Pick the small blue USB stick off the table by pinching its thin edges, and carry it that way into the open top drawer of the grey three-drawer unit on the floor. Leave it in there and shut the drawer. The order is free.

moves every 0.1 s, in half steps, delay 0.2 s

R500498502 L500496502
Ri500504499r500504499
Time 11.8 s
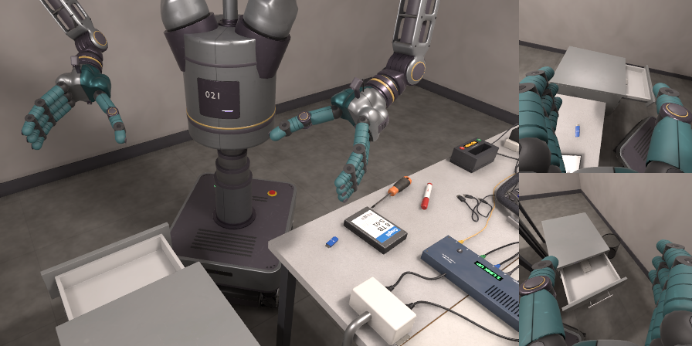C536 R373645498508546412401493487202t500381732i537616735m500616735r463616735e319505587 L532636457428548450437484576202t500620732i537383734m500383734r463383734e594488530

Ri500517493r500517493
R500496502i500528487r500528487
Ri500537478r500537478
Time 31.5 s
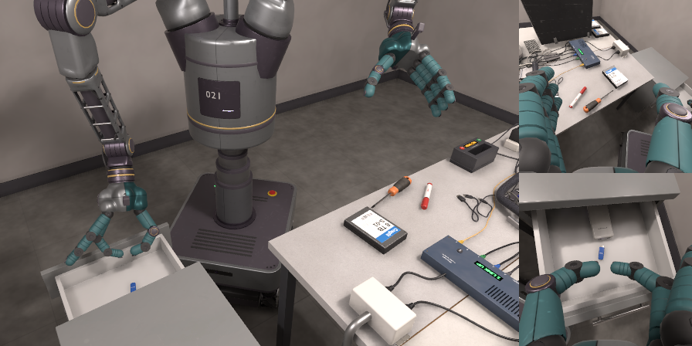C536 R398738475512579440409484461019t500475708i537661710m500522711r463661710e384562504 L613628532491548413401484501202t500620732i537383734m500383734r463383734e612481578

R462498617492472485500i500505495
R462500617492474485500e416548553
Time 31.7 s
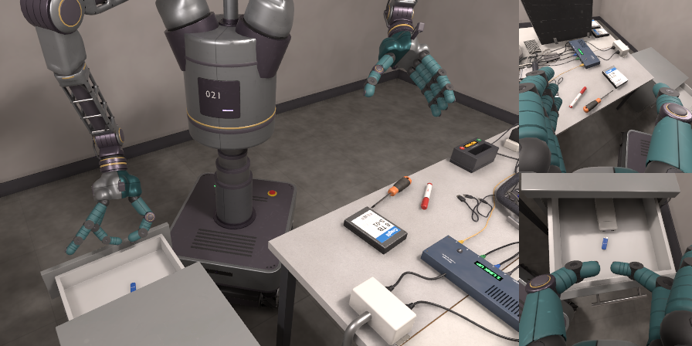C536 R393735488523576440413488452019t500475708i537661710m500522711r463661710e370563510 L613628532491548413401484501202t500620732i537383734m500383734r463383734e612481578

R462500617494474485500e428548551
R462502615497474483500e437548550
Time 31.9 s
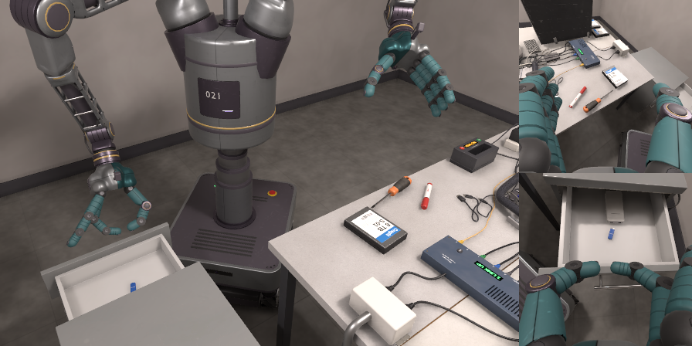C536 R391735497530574440417489445019t500475708i537661710m500522711r463661710e365565512 L612628532491548413401484501202t500620732i537383734m500383734r463383734e612481578

R464520605497474483500e447564550
R470548590498474486500e459584550
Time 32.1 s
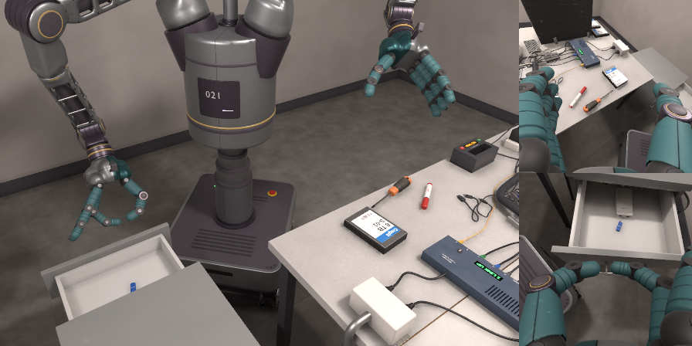C536 R387735509539571442422492438019t500475708i537661710m500522711r463661710e358569517 L613628532491548413401484501202t500620732i537383734m500383734r463383734e612480577

R483576564498478487500e478600545
R493592531500484490500e498604538
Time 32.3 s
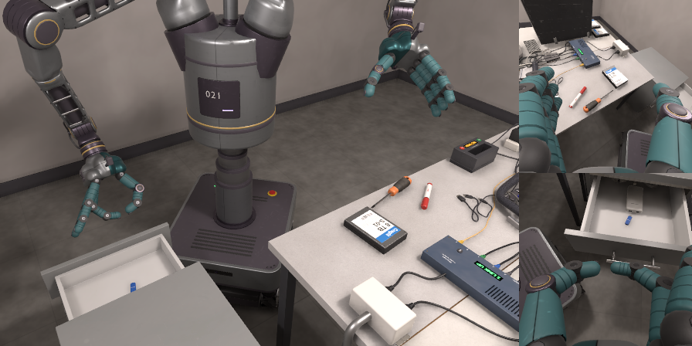C536 R384738519548568445427496431019t500475708i537661710m500522711r463661710e352575522 L613628532491548413401484501202t500620732i537383734m500383734r463383734e612481577

R507588497501488494500
R517574474500492498500
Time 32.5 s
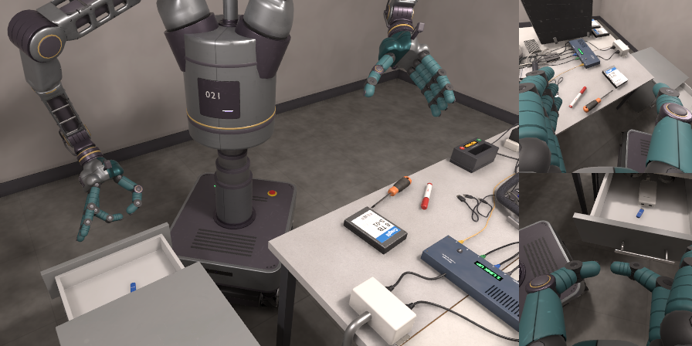C536 R383746525556565448433498426019t500475708i537661710m500522711r463661710e349585527 L612628532492548413401484501202t500620732i537383734m500383734r463383734e612480577

R525544462
R530518456
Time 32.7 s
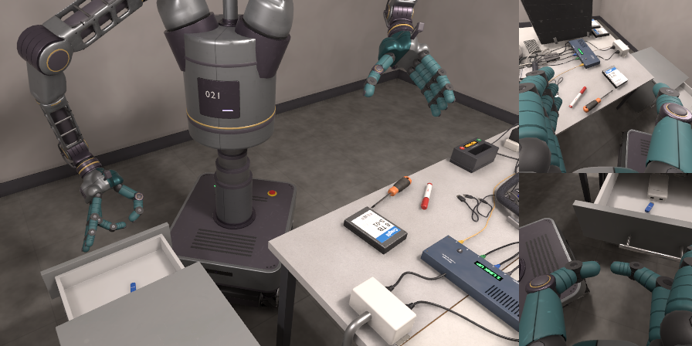C536 R384757523561563452437501422019t500475708i537661710m500522711r463661710e351599532 L612628532492548413401484501202t500620732i537383734m500383734r463383734e612480577

R533500447
R538496444
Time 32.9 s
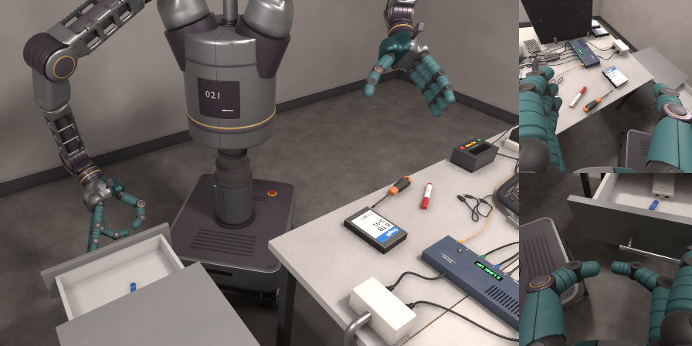C536 R387760520561563452437501422019t500475708i537661710m500522711r463661710e353601532 L612628532492548413401484501202t500620732i537383734m500383734r463383734e612480577

R544496432i500504496e545486459
R550496423e550484456
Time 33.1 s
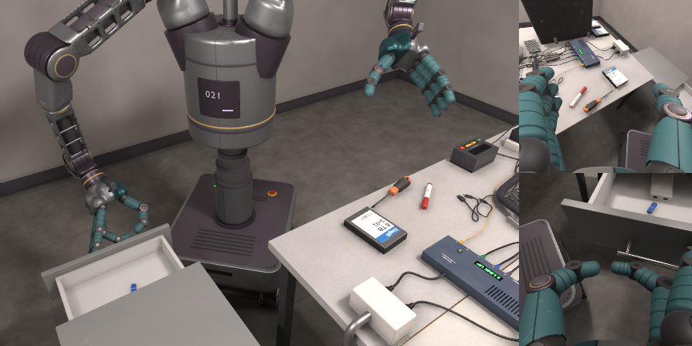C536 R390760515559563451436500423019t500475708i537661710m500522711r463661710e355600529 L612628532492548413401484500202t500620732i537383734m500383734r463383734e612480577

R552496420i500505495
R552496420i500506494
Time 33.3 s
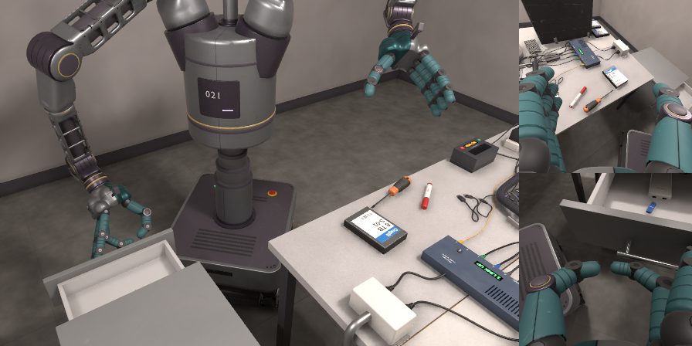C536 R394760508559564450435500424019t500475708i537660710m500522711r463661710e358599526 L612628532492548413401484500202t500620732i537383734m500383734r463383734e612481577

R550496421i500507493
R552496424
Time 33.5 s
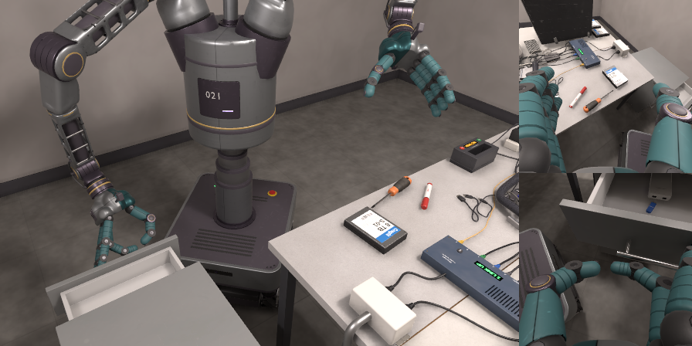C536 R400760500559564450435500424019t500475708i537660711m500522711r463661710e362597522 L613628532492548413401484500202t500620732i537383734m500383734r463383734e612481577

R549496425i500508492
R547496429i500508491e549492472
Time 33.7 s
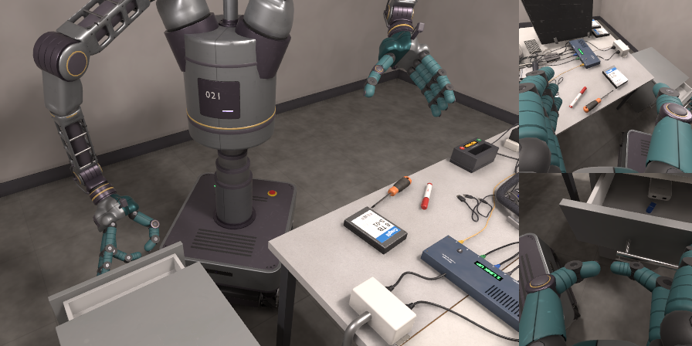C536 R405760492559564450436500424019t500475708i537660711m500522711r463661710e366596519 L613628532492548413401484500202t500620732i537383734m500383734r463383734e612480577

R544496434i500508491
R541496440i500508490
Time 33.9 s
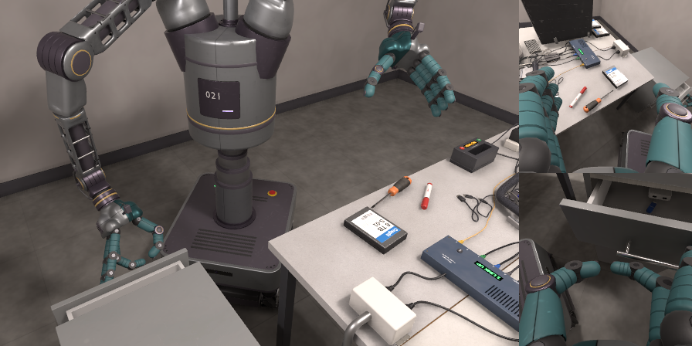C536 R410760484559564451436500423019t500475708i537660710m500522711r463661710e370595517 L613628532492548413401484500202t500620732i537383734m500383734r463383734e612480577

R533496449i500508490
R528496456i500508490
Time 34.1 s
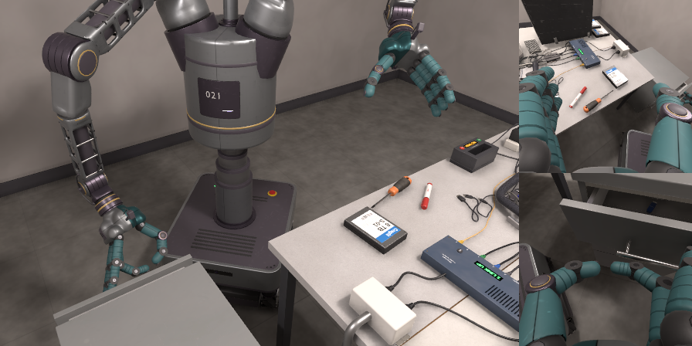C536 R415760478559564451436500423019t500475708i537661709m500522711r463661710e375595514 L613628532492548413401484500202t500620732i537383734m500383734r463383734e612480577

R525496462i500509488
R522496465i500511487
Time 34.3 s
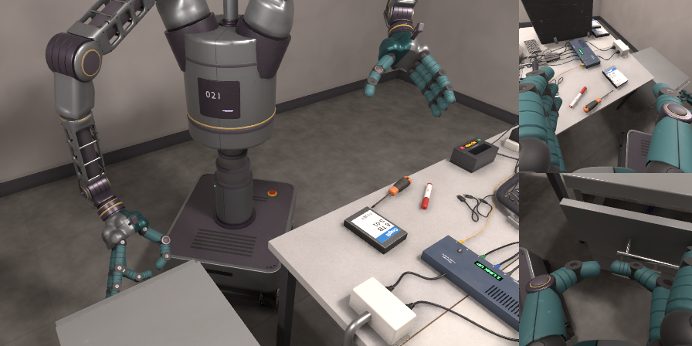C536 R418760472559564451436500423019t500475708i537662709m500522711r463661710e377594513 L613628532492548413401484500202t500620732i537383734m500383734r463383734e612481577

R517496470i500511486
R514496478i500508490
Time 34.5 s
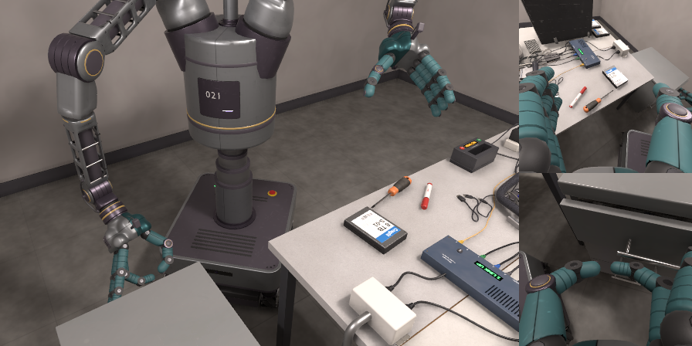C536 R421760469559564451436501423019t500475708i537663707m500522711r463661710e379594512 L613628532492548413401484500202t500620732i537383734m500383734r463383734e612480578

R510498488i500501498
Ri500497502
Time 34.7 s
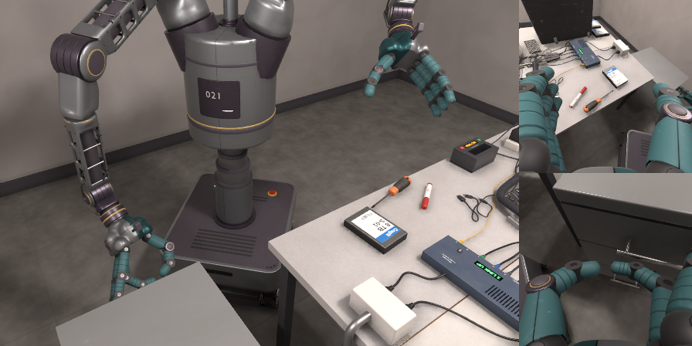C536 R423760465559564451436500423019t500475708i537667704m500522711r463661710e381594511 L613628532492548413401484500202t500620732i537383734m500383734r463383734e612480578

Ri500497503
Ri500496503
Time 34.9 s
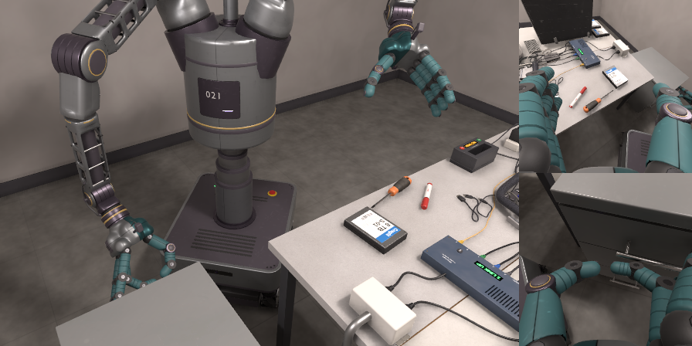C536 R423760464559564450435500424019t500475708i537666705m500522711r463661710e382594511 L613628532492548413401484500202t500620732i537383734m500383734r463383734e612480577

Ri500497502
R498492510t500494500m500506500
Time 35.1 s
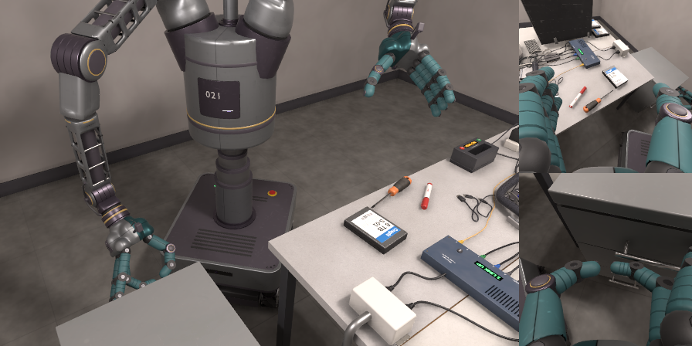C536 R423760464558564450435499424019t500475708i537664707m500522711r463661710e382594511 L612628532492548413401484500202t500620732i537383734m500383734r463383734e612480577

R492486523t500489500i500497502m500512500
R477476539t500488500i500508491m500512500
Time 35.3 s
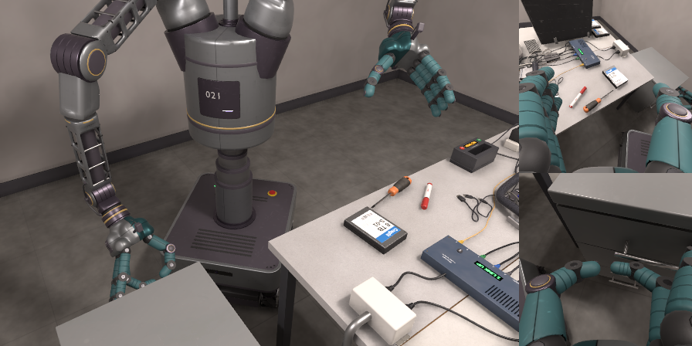C536 R423760464558564449434499425019t500475708i537661710m500522711r463661710e381594511 L613628532492548413401484500202t500620732i537383734m500383734r463383734e612481577

R462466554i500510490
R454460569i500510491e467468505
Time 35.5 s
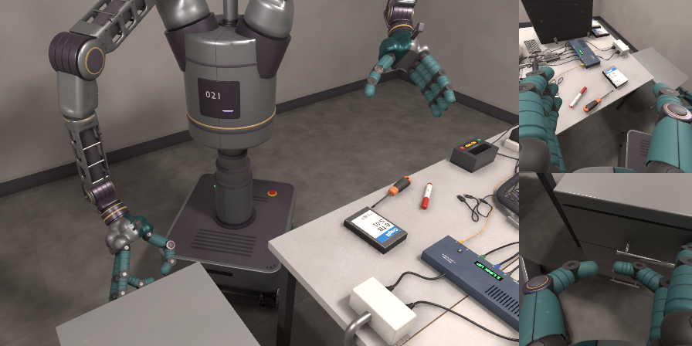C536 R422759467558564450435500424033t500468708i537654715m500530711r463661710e381593511 L613628532492548413401484500202t500620732i537383734m500383734r463383734e612481577

R450458577i500503497e466470506
R450460577i500504497
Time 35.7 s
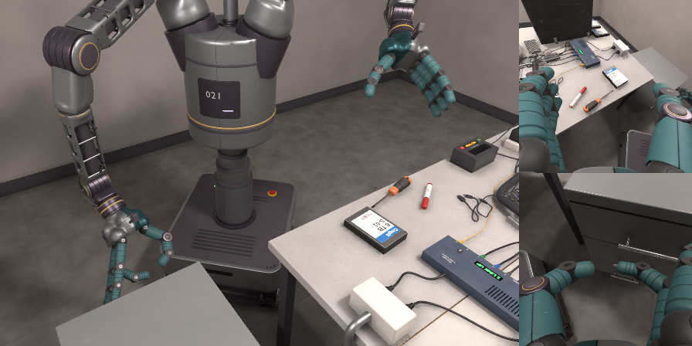C536 R418755473558565451436499423043t500463708i537658712m500535711r463661710e378590511 L613628532492548413401484501202t500620732i537383734m500383734r463383734e612481578

R454462569
R462468554i500505496
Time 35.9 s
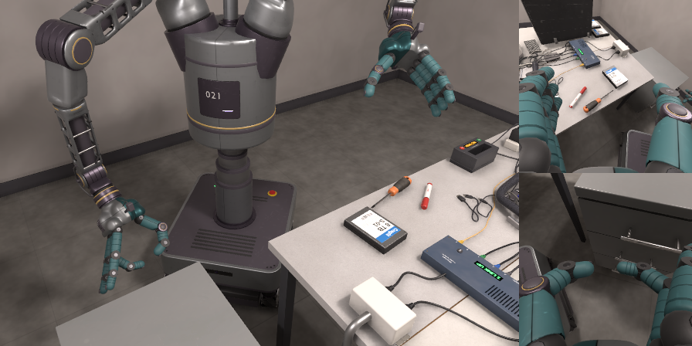C536 R413751480558565451436499423045t500462708i537657713m500535711r463661710e374586511 L613628532492548413401484500202t500620732i537383734m500383734r463383734e612481578

R473478540i500506494
R483486526
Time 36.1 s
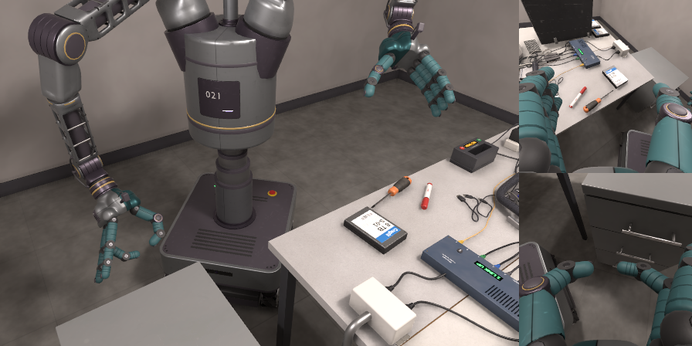C536 R408747487558565451436499423045t500462708i537659711m500535711r463661710e370583513 L613628532492548413401484501202t500620732i537383734m500383734r463383734e612481578

hold
hold
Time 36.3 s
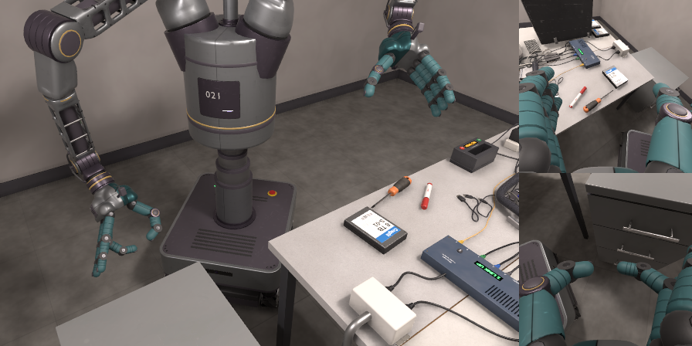C536 R406745490559565451436499423045t500462708i537662709m500535711r463661710e368581514 L613628532492548413401484500202t500620732i537383734m500383734r463383734e612481578

hold
hold
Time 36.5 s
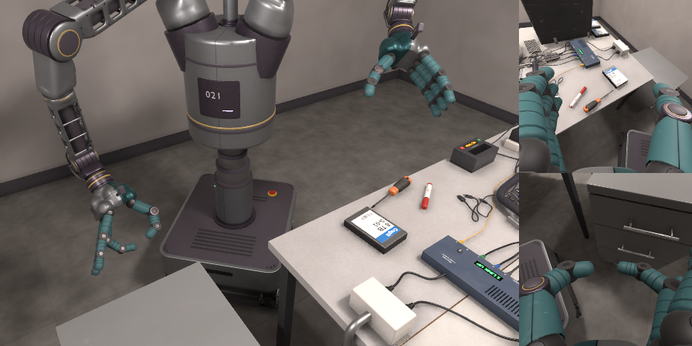C536 R405745491559564451436500423045t500462708i537664707m500535711r463661710e367581514 L613628532492548413401484501202t500620732i537383734m500383734r463383734e612481577

hold
hold
